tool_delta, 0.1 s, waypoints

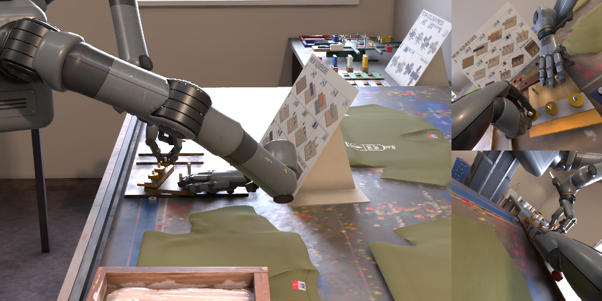R -28 681 1611, -26 95 19, -79 -32 52, 28, tips 58 103 74, 33 142 95, 6 153 101, -22 144 97. L -154 603 1754, 0 100 1, -100 0 -7, 3, tips 13 -38 122, 25 -66 125, 6 -50 120, -14 -42 57. Base. Camera 657, 0 32 95, 100 0 0

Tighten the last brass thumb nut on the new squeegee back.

R498501501501501502501t501500500i500502499m500499502r500499500 L503500496500501499505t500502500i500498500m500494503r500500500 B500500500
